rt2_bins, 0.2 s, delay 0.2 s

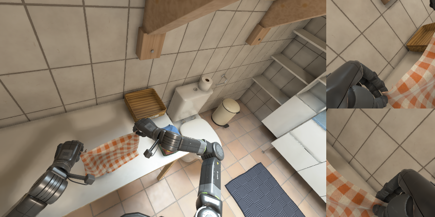R 502 -160 286, 36 10 -93, 88 29 37, 0, tips 15 40 124, 21 54 126, 4 48 125, -13 47 122, -27 49 110. L 503 102 285, 31 -15 -94, -83 43 -35, 0, tips 15 -42 123, 21 -56 125, 4 -54 125, -13 -51 122, -27 -52 109. Base. Camera 167 70 994, 45 -47 -76, -48 -84 23

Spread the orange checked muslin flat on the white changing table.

0 141 130 117 128 129 127 255 128 128 128 128 128 128 128 128 128 128 128 128 128 128 128 140 130 117 129 129 128 254 128 128 128 128 128 128 128 128 128 128 128 128 128 128 128 128 128 128
